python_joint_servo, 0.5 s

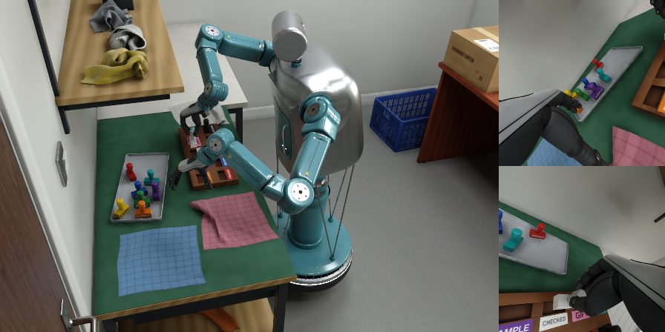R joints 124 8 -107 104 -101 96 -48, 503 -39 928, 0 0 -100, 78 -62 0, 13, tips 16 32 124, 21 58 125, 4 62 126. L joints 60 52 -31 114 59 -86 22, 548 264 917, 0 0 -100, -94 33 1, 96, tips 15 12 123, 21 -106 124, 4 -106 125. Torso joints 204. Base. Camera 660 1445 1901, -20 -77 -61, -97 25 1
right.servo_j([2.160, 0.133, -1.873, 1.814, -1.759, 1.680, -0.841])
right.gripper.move(0.013)
right.move_thumb(0.016, 0.032, 0.124)
right.move_index(0.021, 0.058, 0.125)
right.move_middle(0.004, 0.062, 0.126)
left.servo_j([1.042, 0.901, -0.544, 1.997, 1.024, -1.497, 0.386])
left.gripper.move(0.096)
left.move_thumb(0.015, 0.012, 0.123)
left.move_index(0.021, -0.106, 0.124)
left.move_middle(0.004, -0.106, 0.125)
torso.move(0.204)
base.move(0.000, 0.000, 0.000)

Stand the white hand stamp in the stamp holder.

right.servo_j([2.101, 0.119, -1.919, 1.818, -1.813, 1.648, -0.795])
right.gripper.move(0.000)
right.move_thumb(0.016, 0.045, 0.120)
right.move_index(0.021, 0.052, 0.123)
right.move_middle(0.004, 0.053, 0.122)
left.move_middle(0.004, -0.107, 0.126)
